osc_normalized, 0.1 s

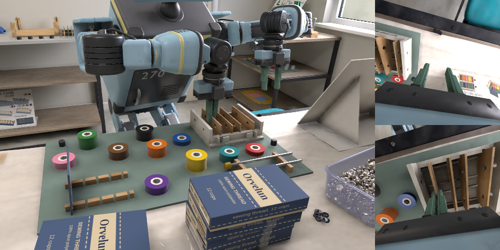R 439 2 62, 0 0 -100, 16 99 0, 3. L 425 254 126, 16 -3 -99, 16 99 0, 40. Base. Camera 1150 -496 454, -78 45 -44, 49 87 2

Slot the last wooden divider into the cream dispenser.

[0.001, -0.003, -0.012, 0.000, 0.000, 0.000, 0.68, 0.000, 0.000, 0.000, 0.000, 0.000, 0.000, 0.27, 0.000, 0.000, 0.000]
